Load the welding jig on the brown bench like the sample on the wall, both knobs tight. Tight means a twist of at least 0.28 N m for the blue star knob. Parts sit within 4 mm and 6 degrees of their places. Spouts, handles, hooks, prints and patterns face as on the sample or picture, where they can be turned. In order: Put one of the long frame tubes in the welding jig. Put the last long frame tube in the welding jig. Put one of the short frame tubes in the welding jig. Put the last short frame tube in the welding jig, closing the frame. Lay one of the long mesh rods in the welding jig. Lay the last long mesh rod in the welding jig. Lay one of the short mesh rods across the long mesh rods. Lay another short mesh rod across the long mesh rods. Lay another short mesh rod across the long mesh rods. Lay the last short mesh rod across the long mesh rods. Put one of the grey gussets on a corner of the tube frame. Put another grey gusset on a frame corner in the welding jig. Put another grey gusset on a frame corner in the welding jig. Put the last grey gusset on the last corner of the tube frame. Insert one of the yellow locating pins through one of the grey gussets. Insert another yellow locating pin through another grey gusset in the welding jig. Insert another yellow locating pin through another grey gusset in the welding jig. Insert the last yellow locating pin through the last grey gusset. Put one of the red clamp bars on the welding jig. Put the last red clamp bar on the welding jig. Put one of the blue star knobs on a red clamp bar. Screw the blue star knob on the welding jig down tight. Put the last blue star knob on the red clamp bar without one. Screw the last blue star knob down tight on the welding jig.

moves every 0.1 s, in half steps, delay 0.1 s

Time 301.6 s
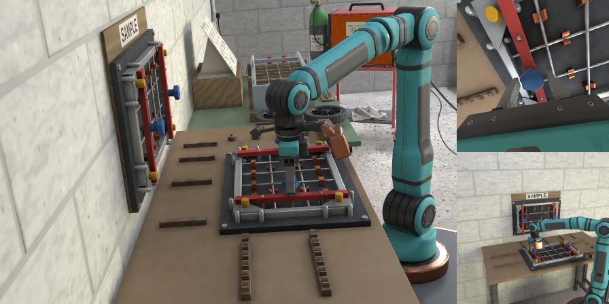C521 R529649579500600500512500599053

R502498502500500500460
R502498502500500500460
R502498504500500500490
R502498504500500500490
R502498504500500500490
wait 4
R502498504500546500500
R502498504500590500500
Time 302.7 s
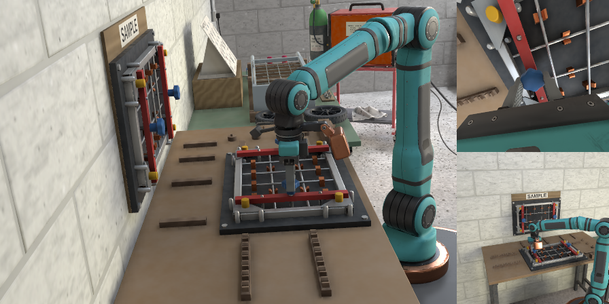C521 R529649579500600500512500599039

R503498504500628500500
R501498504500638500500
R502498504500642500500
R503498503501642502500
R502498504500642503500
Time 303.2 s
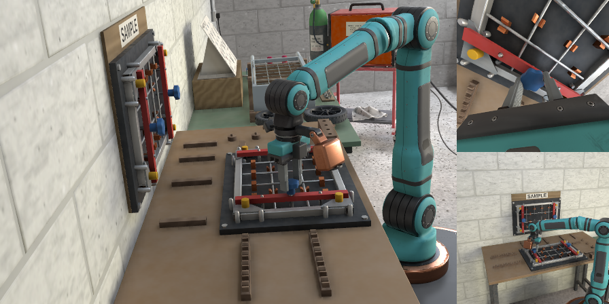C521 R529649578500600500578500562039

R503498504499642502500
R503498505499642502500
R504498504500644502500
R504498503500644502500
R504498505501644502500
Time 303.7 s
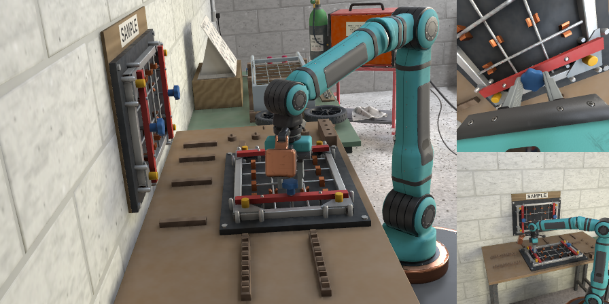C521 R529649578500600500595500468039

R505498504501642502500
R504498504501642501500
R505498504502642501500
R505498504502642501500
R505498503502642500500
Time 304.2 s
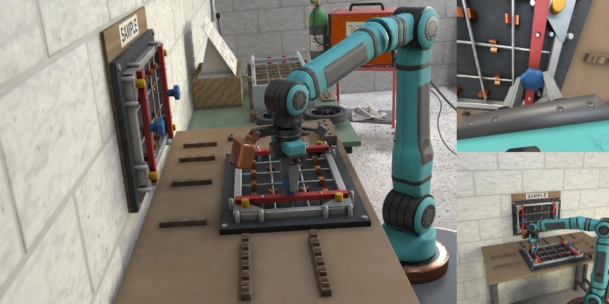C521 R528649579499600500523500403039

R504498502502642500500
R505498503500644500500
R505498502500644500500
R504498502500642500500
R504498501499642499500
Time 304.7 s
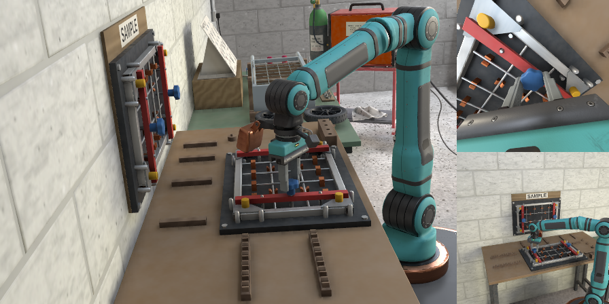C521 R528649579499600500430499429039

R503498502498642499500
R504498502498642499500
R504498501500642500500
R504498502500634500500
R502498502500596500500
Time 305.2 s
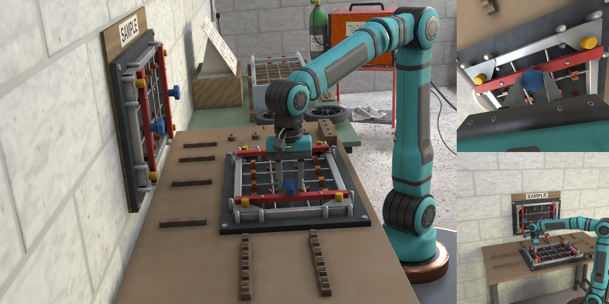C521 R529649579500600501402499522039

R503498501498552501500
R501498502500518500500
hold
hold
hold
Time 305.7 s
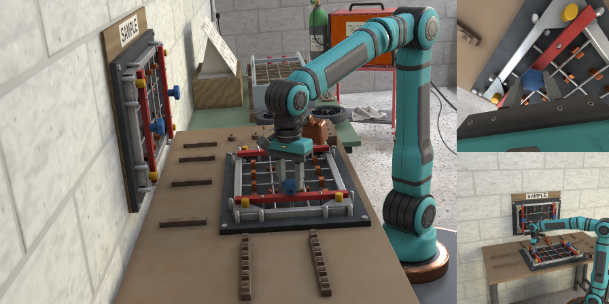C521 R529649579500600501420500560039

R501498502498500501515
hold
hold
hold
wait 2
R501498502500456500500
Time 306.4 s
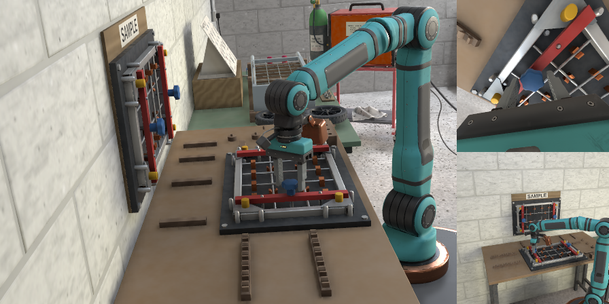C521 R529649579500600500420500560054

R501498502502410499500
R501496502502374499500
R503496501500362500500
R502496501500360500500
R502498502500358500500
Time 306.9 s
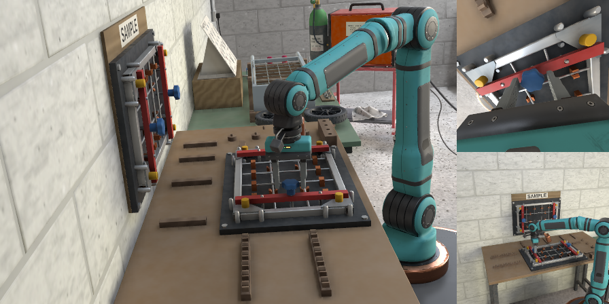C521 R529649579500600501400500507054

R502498500500358500500
R502498501500358500500
R503496499500360500500
R503496500500360500500
R503496500500360500500
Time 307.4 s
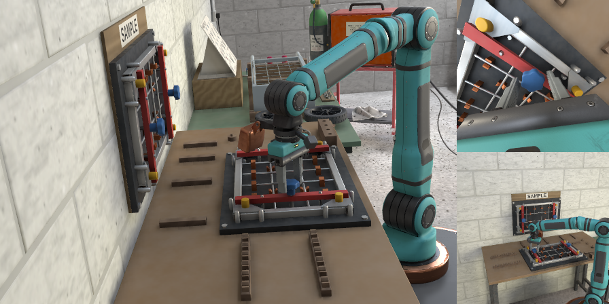C521 R529649579500600501441501419054

R503498501500358500500
R502498501498358500500
R504498502498358500500
R504496503498360500500
R503496503500360500500
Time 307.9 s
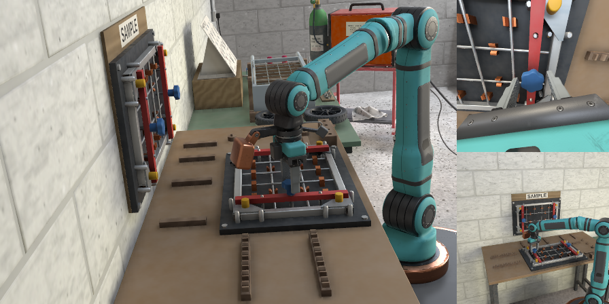C521 R529649578500600501537501407054

R502498501501360498500
R501498501501358499500
R501498502501358497500
R503496503499358498500
R503496504500360498500
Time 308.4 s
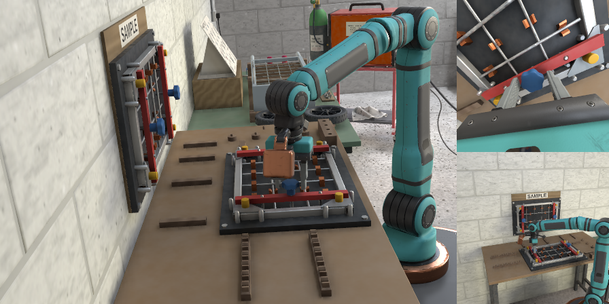C521 R529649579500600501598501482054

R502498502500360500500
R502498502500360500500
R501498503501360498500
R502498504501360498500
R501498501501366499500
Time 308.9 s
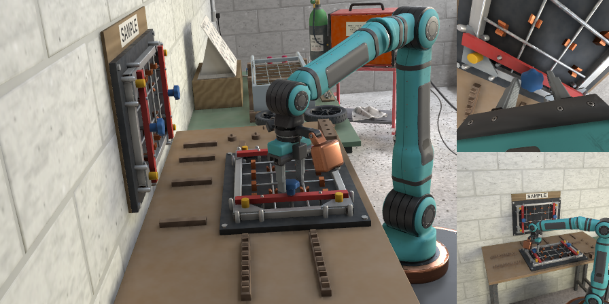C521 R529649579499600501568500573054

R503498501500404500500
R503496501500446500500
hold
hold
hold
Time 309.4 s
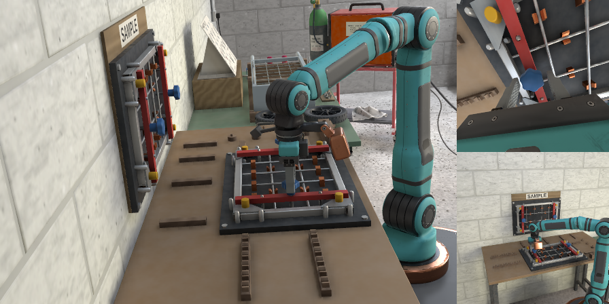C521 R529649579499600500512500599054

hold
R502498502500502500460
R502498502500500500460
R502498502500500500460
R502498504500500500490
R502498504500500500490
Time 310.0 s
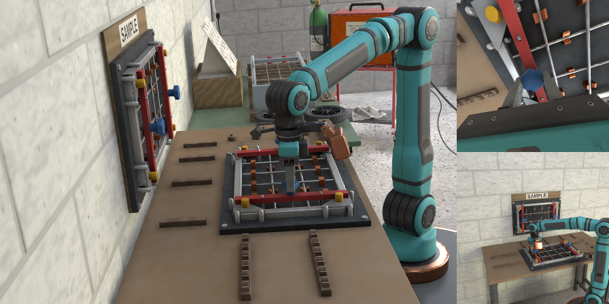C521 R529649579499600500512500599040

R502498504500500500490
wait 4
R502498504500546500500
R502498504500590500500
R503498504500628500500
R503498503500638500500
R502498504500642500500
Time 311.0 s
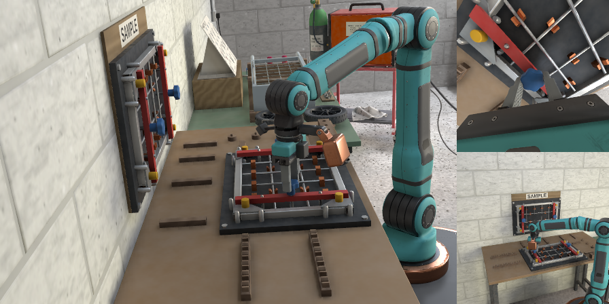C521 R529649578500600501556500583039

R503498503498642501500
R502498504499642502500
R503498504499642502500
R503498503499642502500
R504498504500642502500
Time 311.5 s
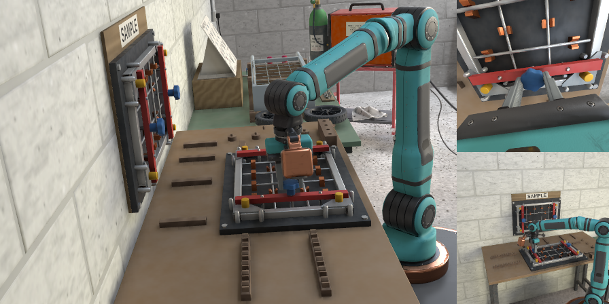C521 R529649578500600500600500497039

R504498503500642502500
R504498505501644502500
R505498504501644502500
R504498504501644501500
R505498504502642501500
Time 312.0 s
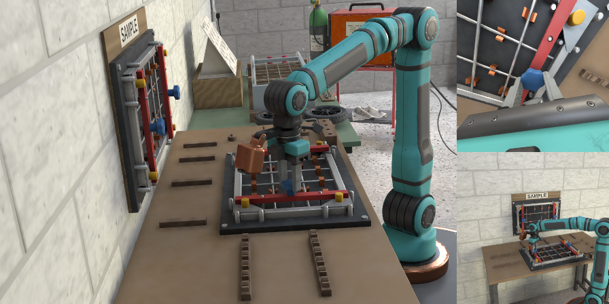C521 R528649578500600500551500414039

R505498504502642501500
R505498503502642500500
R504498502502642500500
R505498503502642500500
R505498502500642500500
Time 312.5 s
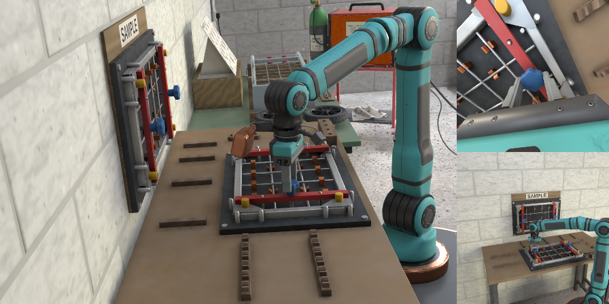C521 R528649579500600500454500411039

R504498502500642500500
R504498501500642500500
R503498502500642500500
R504498502500644500500
R504498501500644500500
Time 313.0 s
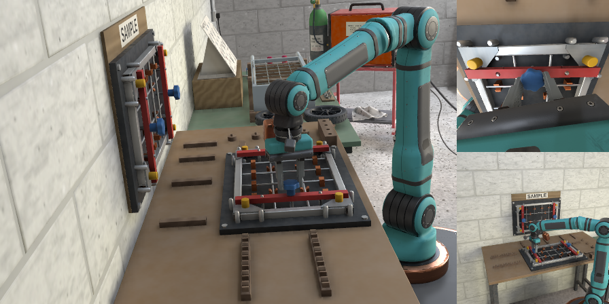C521 R529649579499600500400500491039

R504498502500634500500
R502498502500596500500
R503498501500552500500
hold
hold
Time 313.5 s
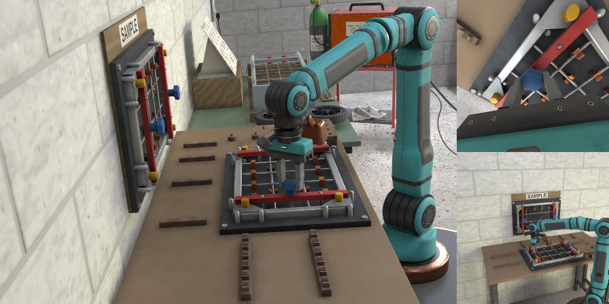C521 R529650579500600501420500559039

hold
hold
R501498502500500500514
hold
hold
hold
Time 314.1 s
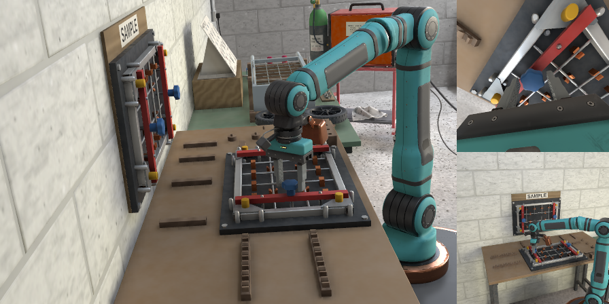C521 R529650579500600501420500560053

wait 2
R501498502500456500500
R501498502500410500500
R501498502500374500500
R503496501500362500500
R502496501500360500500
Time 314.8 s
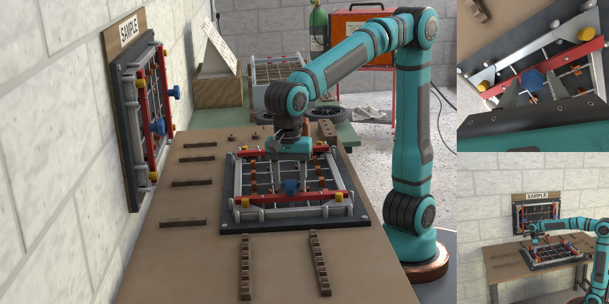C521 R529650579500600501401500517053

R502496500500358500500
R502498500500358500500
R502498501500358500500
R503498502500360500500
R504496501500360500500
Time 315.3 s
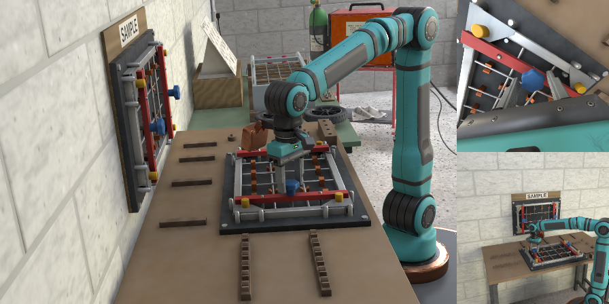C521 R529650579500600501434501425053

R503496500500360500500
R503496501500358500500
R502498501500358500500
R502498502498358500500
R504498503498360500500
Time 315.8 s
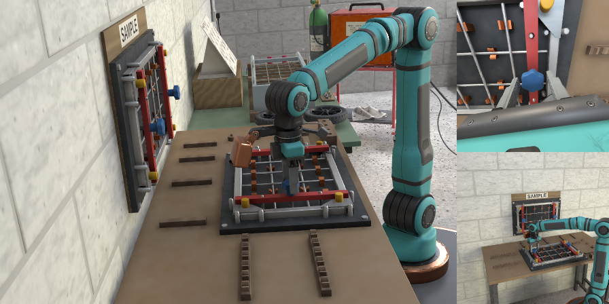C521 R529650579500600501528501404053

R502498501498360499500
R503498502501360498500
R501498501501360499500
R502498503502360499500
R503496503499358498500
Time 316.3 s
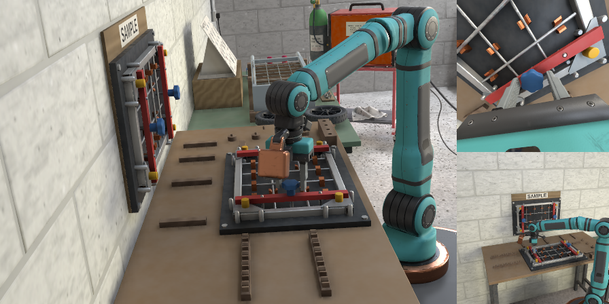C521 R529650579500600501596501472053

R503496504500358498500
R502496502500358498500
R502498502500360500500
R502498501500360500500
R502498501501360498500
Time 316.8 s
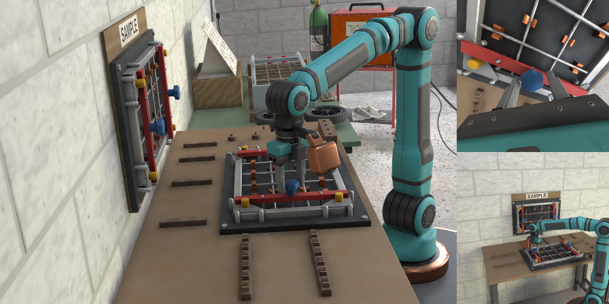C521 R529650579499600501575500566053

R501498501501366499500
R501498502502404499500
R501498502500446500500
R502496502500482500500
hold
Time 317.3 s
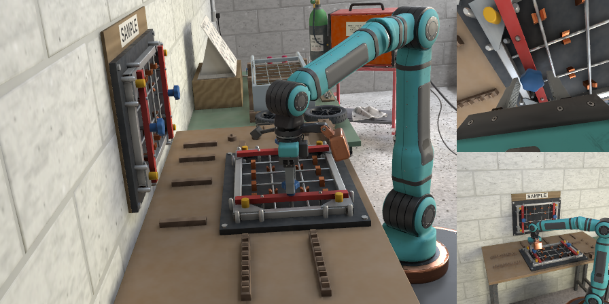C521 R529650579499600500512500599053

hold
R502498502500500500460
R502498502500500500460
R502498502500500500460
R502498504500500500490
R502498504500500500490
R502498504500500500490
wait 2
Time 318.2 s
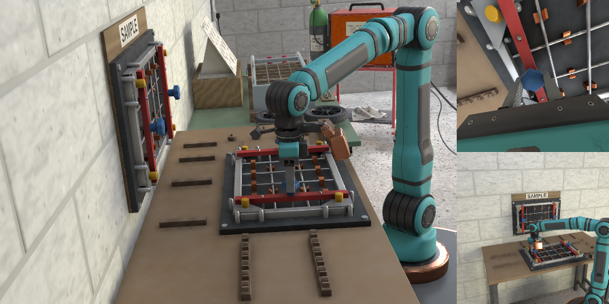C521 R529650579500600500512500599039

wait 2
R502498504500546500500
R502498504500590500500
R503498504500628500500
R503498503500638500500
R502498504498642501500
R503498503498642501500
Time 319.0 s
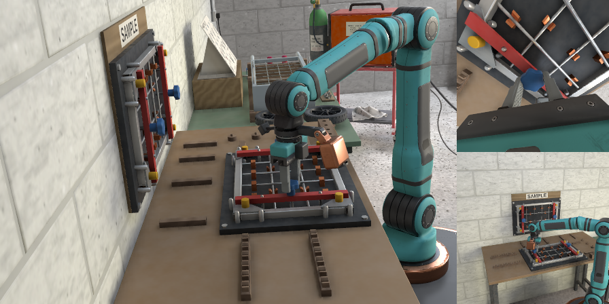C521 R529650578500600501564500577039

R503498503499644502500
R503498504499644502500
R503498503499644502500
R504498504500642502500
R504498503500642502500
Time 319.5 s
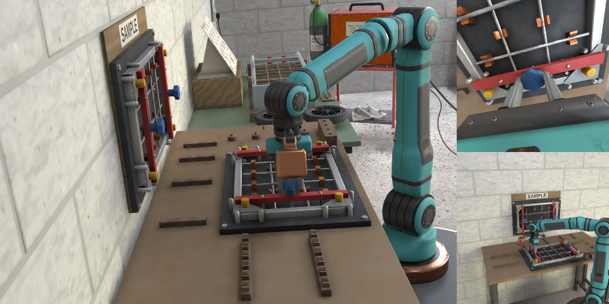C521 R529650578500600500599500487039

R503498503501642502500
R505498504501642502500
R504498504501642501500
R505498504502642501500
R505498503502644501500
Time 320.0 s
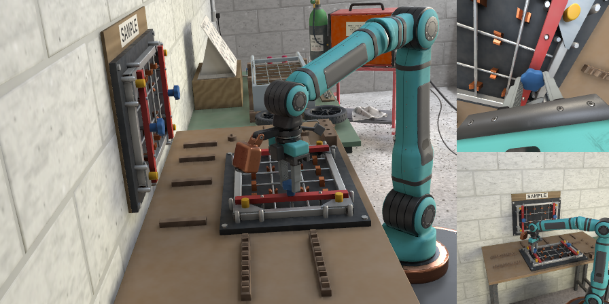C521 R528650578500600500542500409039

R505498503502644500500
R504498502502644500500
R504498501500642500500
R505498502500642500500
R504498502500642500500
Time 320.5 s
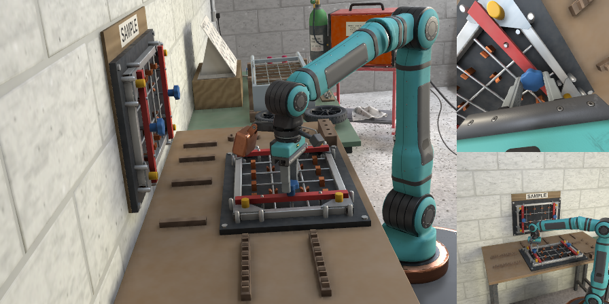C521 R528650579499600500445500416039

R504498501500642500500
R503498502500642500500
R504498502498642499500
R504498501498644500500
R504498502498634502500
